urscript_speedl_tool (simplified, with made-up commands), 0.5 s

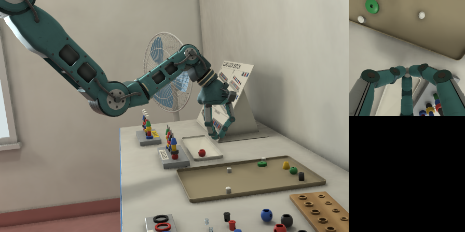R 101 289 1218, 0 100 0, -100 0 3, 6, tips 0 -11 151, 11 6 151, -9 5 151. Base. Camera 1163, -2 18 98, 100 9 0

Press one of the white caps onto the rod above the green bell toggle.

speedl(in_tool([-0.146, 0.141, -0.065, 0.01, -0.01, -0.39]), a=5)
rq_move(231)
set_thumb([0.000, 0.000, 0.000])
set_index([0.000, 0.000, 0.000])
set_middle([0.000, 0.000, 0.000])
set_base([0.000, 0.000, 0.000])
